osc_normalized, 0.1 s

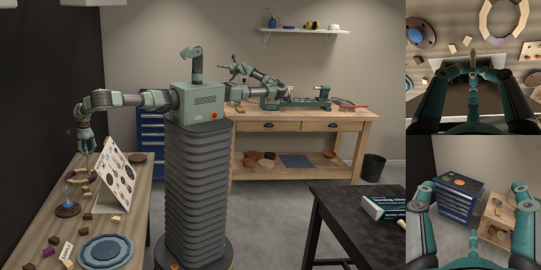R 385 -513 587, 96 -19 -19, -24 -92 -29, 142, tips 0 -82 147, 71 41 147, -71 41 147. L 210 596 233, 0 0 -100, 100 -7 0, 11, tips 0 12 146, 12 -7 146, -12 -7 146. Base. Camera -1510 1016 1014, 76 -53 -37, -56 -83 4

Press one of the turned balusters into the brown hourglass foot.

[0.000, 0.000, 0.000, 0.000, 0.000, 0.000, -1.00, 0.000, 0.000, 0.000, 0.000, 0.000, 0.000, 0.000, 0.000, 0.000, -0.119, 0.080, 0.023, -0.002, -0.001, -0.026, 1.00, 0.000, 0.000, 0.000, 0.000, 0.000, 0.000, 0.000, 0.000, 0.000, 0.000, 0.000, 0.000]
